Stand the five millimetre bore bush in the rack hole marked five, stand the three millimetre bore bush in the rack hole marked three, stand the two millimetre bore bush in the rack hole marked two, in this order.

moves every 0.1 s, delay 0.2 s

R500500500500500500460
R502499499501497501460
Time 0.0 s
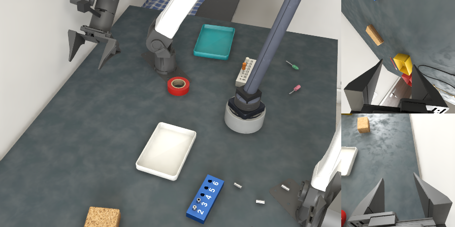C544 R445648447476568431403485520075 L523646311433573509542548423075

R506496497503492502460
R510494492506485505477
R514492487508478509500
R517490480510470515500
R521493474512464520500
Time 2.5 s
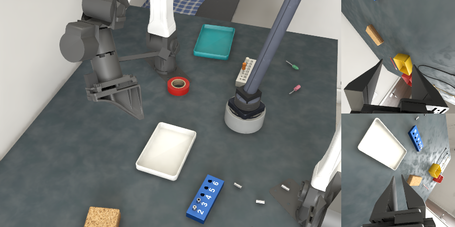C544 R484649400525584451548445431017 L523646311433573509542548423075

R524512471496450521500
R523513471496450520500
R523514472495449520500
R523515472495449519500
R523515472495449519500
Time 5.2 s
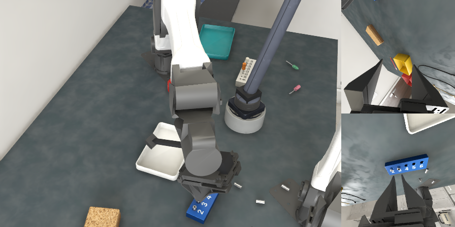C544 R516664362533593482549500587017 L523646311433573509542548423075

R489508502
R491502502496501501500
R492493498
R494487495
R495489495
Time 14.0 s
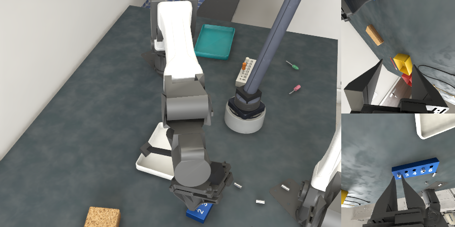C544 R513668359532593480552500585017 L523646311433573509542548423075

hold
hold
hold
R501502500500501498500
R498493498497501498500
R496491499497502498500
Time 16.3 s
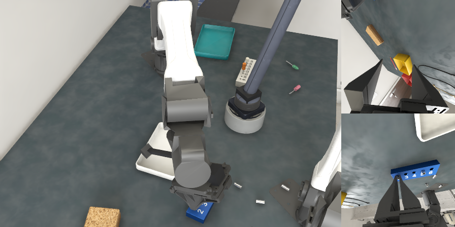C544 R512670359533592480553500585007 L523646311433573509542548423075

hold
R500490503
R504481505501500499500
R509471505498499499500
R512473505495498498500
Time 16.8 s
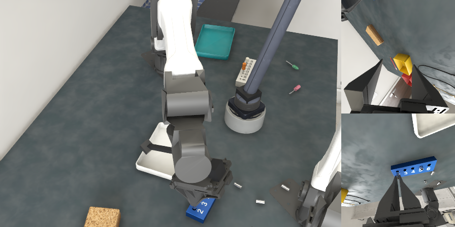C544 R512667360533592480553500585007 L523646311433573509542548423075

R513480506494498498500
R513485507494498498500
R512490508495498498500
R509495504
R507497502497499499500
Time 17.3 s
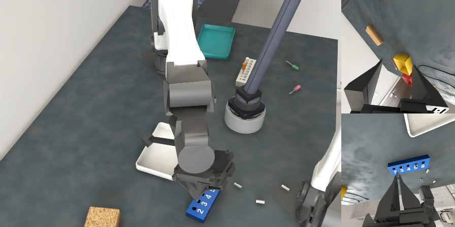C544 R514663363533592480551500586007 L523646311433573509542548423075

R505496500
hold
hold
hold
hold
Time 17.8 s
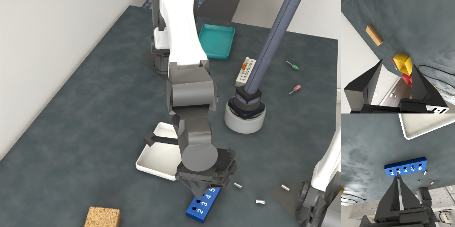C544 R515665364533592480551500586007 L523646311433573509542548423075

R504503501500500499500
R504513502502500499500
R503507501500500499500
R503499500498500499500
R504496499
R504494498
R504493498
R504494498
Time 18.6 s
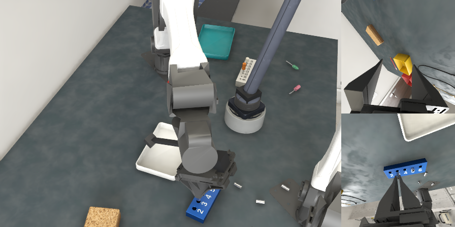C544 R515667364533592481551500586007 L523646311433573509542548423075

R504495499
R504498500
R504507501500500499500
R504516503502500499500
R504518503502500499500
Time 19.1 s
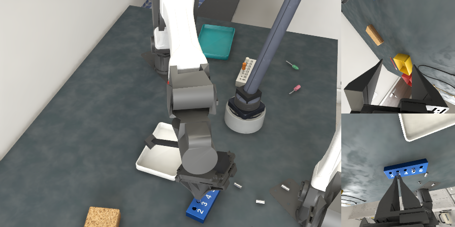C544 R515667364533592480551500586007 L523646311433573509542548423075

R504519503
R504517503
hold
R504512503502500499500
hold
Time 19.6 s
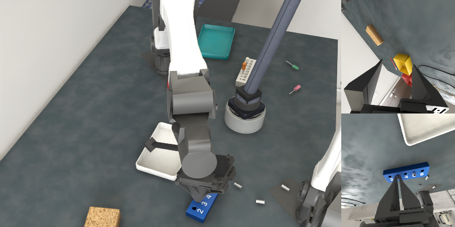C544 R515670364533592481550500586007 L523646311433573509542548423075

hold
R503510502502500499510
R503506502
R503493502500500499500
R503480500498500499500
R503474501
R505470502498500498500
R515462502494499493500
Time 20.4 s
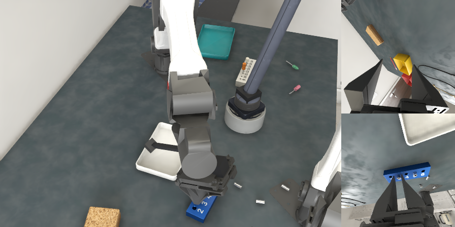C544 R515670364533592480551500586017 L523646311433573509542548423075

R525457502490499487500
R535457505487498483500
R542462508486498481500
R546470508485498480500
R547478507485498480500
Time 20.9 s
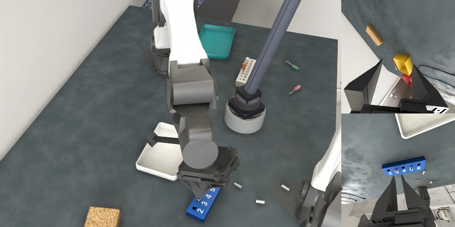C544 R517664365537590478550501586017 L523646311433573509542548423075

R547487511486498480500
R545491515487498481500
R539495516488498482500
R533497514490498485500
R520500510493499488500
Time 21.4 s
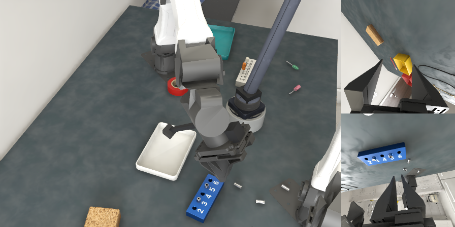C544 R529660371552580470549501587017 L523646311433573509542548423075

R508501506495501492500
R502499502
hold
hold
hold
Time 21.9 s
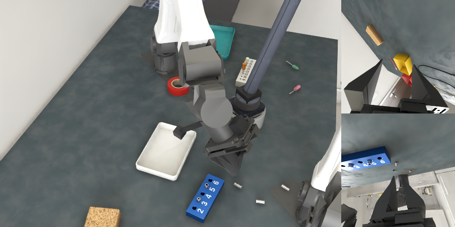C544 R535664377560573468548499588017 L523646311433573509542548423075

hold
hold
R506503502500499498500
R510514504502498498500
R512521504503497498500
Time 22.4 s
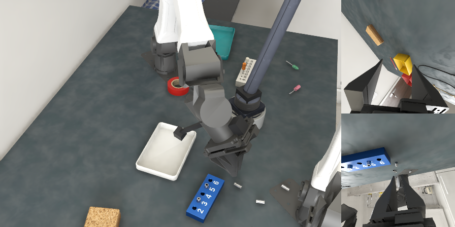C544 R535664377560572467549500587017 L523646311433573509542548423075

R511525502
R510528502
R508529503503498499500
R506525504
R505521504
R504517503
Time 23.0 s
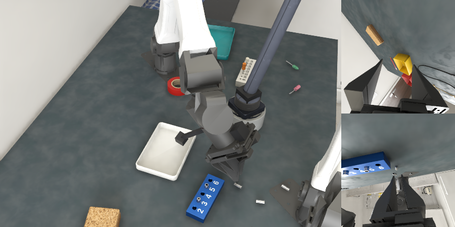C544 R537669377561573468547499588017 L523646311433573509542548423075

R504516503502499499500
hold
hold
hold
hold
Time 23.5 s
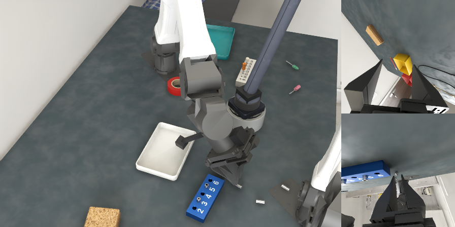C544 R537672377561573469547499588017 L523646311433573509542548423075

hold
R501506495500500498500
R499504489499501498500
R497508493500501498500
R497513498501501499500
R498513500502501499500
R499512501
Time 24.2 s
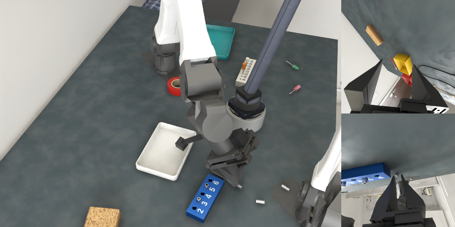C544 R537673376561573469548498588017 L523646311433573509542548423075

hold
R499513503
hold
hold
hold
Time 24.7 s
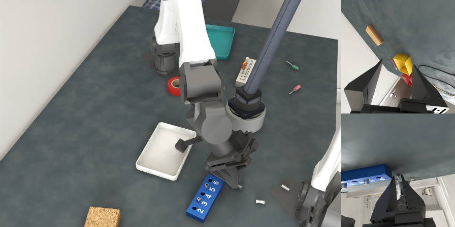C544 R537673376561573468548499588017 L523646311433573509542548423075

hold
R503510504502499499500
R505510505
R506511506502498499500
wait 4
R503511505502499499483
hold
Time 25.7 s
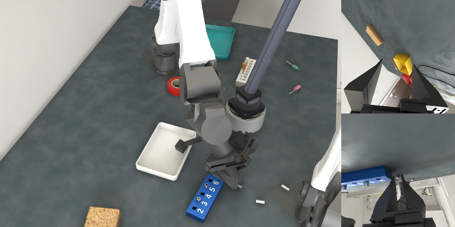C544 R537674376561573468547499588017 L523646311433573509542548423075

hold
hold
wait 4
R502510505503499499510
R502510505503499499507
hold
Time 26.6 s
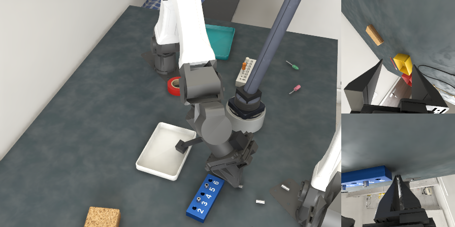C544 R537674376561572468547499588007 L523646311433573509542548423075

hold
hold
hold
R503511506503499500486
hold
hold
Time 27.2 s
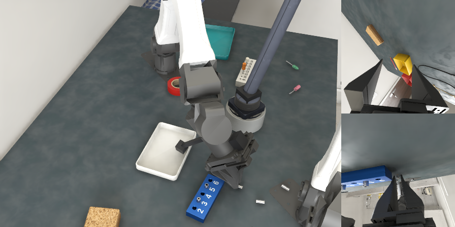C544 R537674376562572468547499588007 L523646311433573509542548423075

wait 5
R503495501500499499500
R503482498499500498500
R501480498502504497500
R499480499508509495500
R498479501515515492500
R497479502521521490500
R496480504528528488500
R495483505535533486500
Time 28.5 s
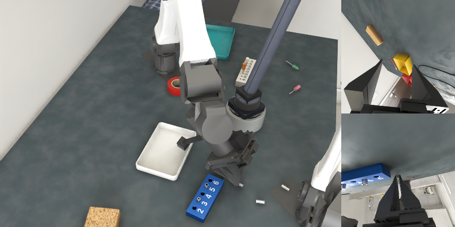C544 R537672376561572468552494585007 L523646311433573509542548423075

R494486505540536485500
R494490504542538484500
R492492504544538484500
R490492504544539483500
R489489501543539483500
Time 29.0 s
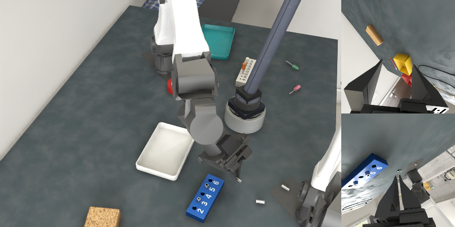C544 R535665374561573469573465559007 L523646311433573509542548423075

R488487498542539483500
R488486496541539483500
R488488494541538483500
R488490494541538483500
R488491493541538482500
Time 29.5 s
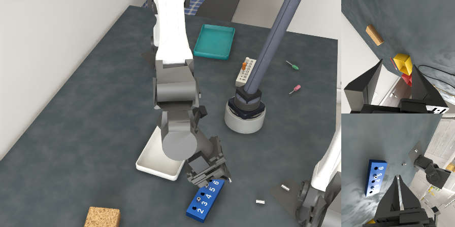C544 R529661371561575473579439510007 L523646311433573509542548423075

R487493493540538482500
R487493492540539482500
R486493491540539482500
R486493488539539482500
R485494486539539482500
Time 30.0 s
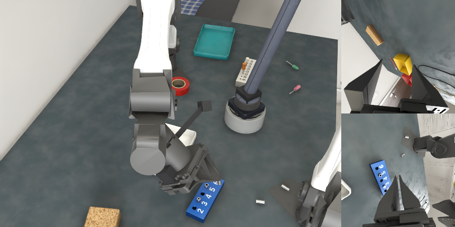C544 R524658368563574476562434458007 L523646311433573509542548423075

R485495485539539482500
R484499485539539482500
R484503486540539482500
R483507485539539482500
R484511485538538482500
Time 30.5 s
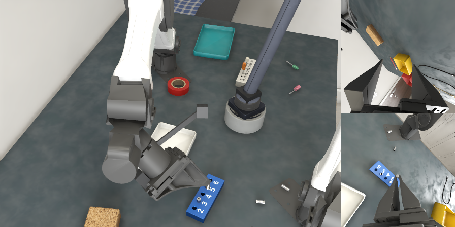C544 R518657364565572478528450418007 L523646311433573509542548423075

R485512485535536483500
R487511487531533484500
R491507489525529486500
R494503491519524488500
R496500493514519490500
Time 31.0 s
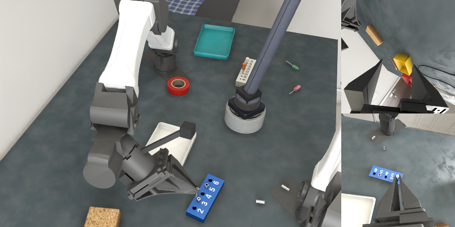C544 R512658360567570477488480403007 L523646311433573509542548423075

R498496494510515492500
R498493496
hold
R498488498500505497500
hold
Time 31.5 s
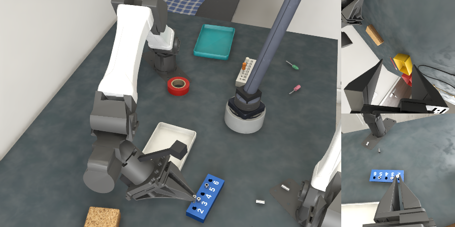C544 R512662359569569477470499405007 L523646311433573509542548423075

hold
R502493496498501498500
R506502495499500497500
R507507495500499497500
R507510496501499497500
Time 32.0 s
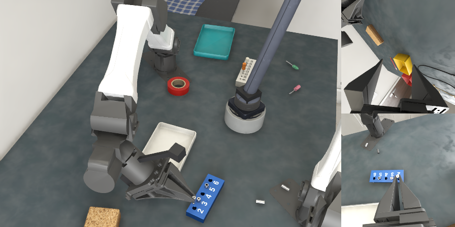C544 R511662359569569477467501405007 L523646311433573509542548423075

R506515500503499497500
R505520503505499497500
R505518504
R505515504
hold
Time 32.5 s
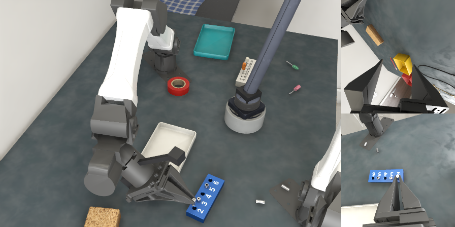C544 R512665359569569478468502405007 L523646311433573509542548423075

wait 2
R505512503
R506513503
R506515503
R506516503
R506516503
R506515503
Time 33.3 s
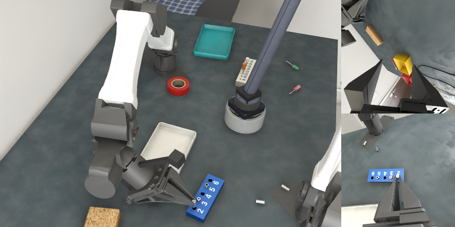C544 R512666359569569479468503405007 L523646311433573509542548423075

R505514503
R505513503
R505513503
R505514503
hold
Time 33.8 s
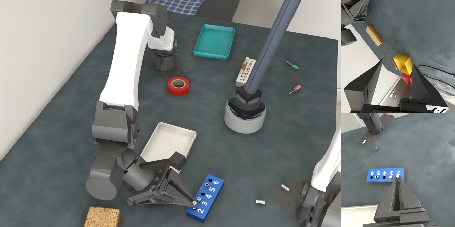C544 R513668359569569479468503405007 L523646311433573509542548423075

R505515504
hold
hold
hold
hold
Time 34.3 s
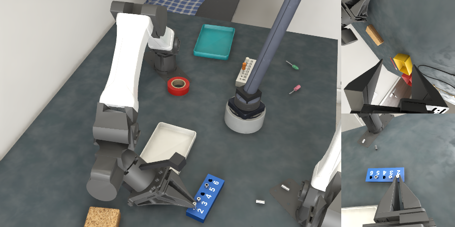C544 R513669359569569479468503405007 L523646311433573509542548423075

hold
R504512502
R504513502502500498500
R504514503
R504516503
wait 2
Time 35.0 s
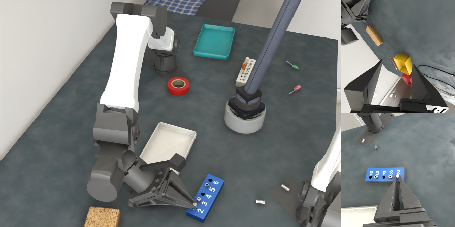C544 R513669359569569479468503405007 L523646311433573509542548423075

hold
R503511503502500498510
R503507503
R503493501500500498500
R503479499498500499500
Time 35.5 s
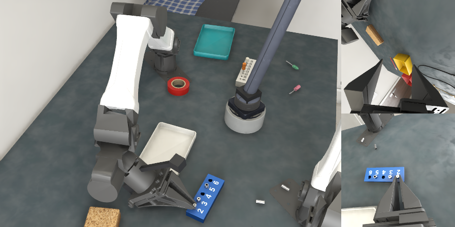C544 R513670359569569478468502405016 L523646311433573509542548423075

R503473499
R502468500
R498459502499500498500
R492450503
R484441507498500498500
R478436512498499498500
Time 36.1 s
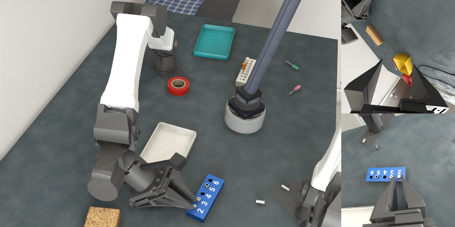C544 R513669360570569479468503405017 L523646311433573509542548423075

R472438514
R470446513498500498500
R474465509499500498500
R481484506500500498500
R489494504501499498500
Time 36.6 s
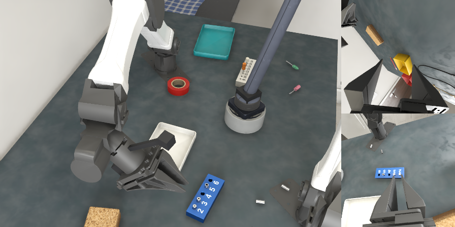C544 R506655361569569478467503406017 L523646311433573509542548423075

hold
hold
hold
hold
hold
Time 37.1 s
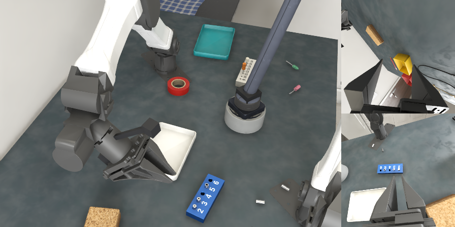C544 R501651363569569478467503406017 L523646311433573509542548423075

hold
hold
hold
hold
hold
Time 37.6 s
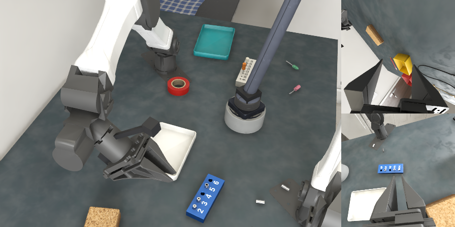C544 R501651363569569478467503406017 L523646311433573509542548423075

hold
hold
hold
hold
hold
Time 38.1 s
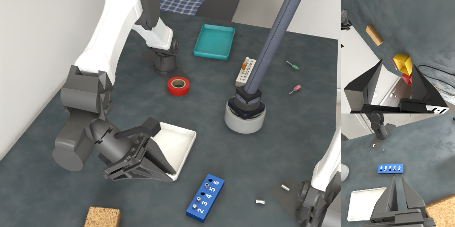C544 R501651363569569478467503406017 L523646311433573509542548423075

done
